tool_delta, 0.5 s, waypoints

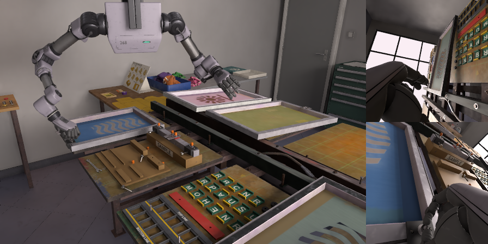R -582 628 1347, -1 100 1, 100 1 -5, 0, tips 15 36 108, 22 56 109, 5 44 72, -11 40 64, -27 38 58. L 235 386 1335, 61 74 -28, 13 26 96, 96, tips 15 12 123, 26 -105 124, 5 -106 125, -16 -106 122, -40 -102 103. Base. Camera 668, 0 36 93, 100 0 0

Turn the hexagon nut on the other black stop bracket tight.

R500497501499500603501t501508497i499492496m500500494r500501494l500500496 L500500500500500500500 B500500500
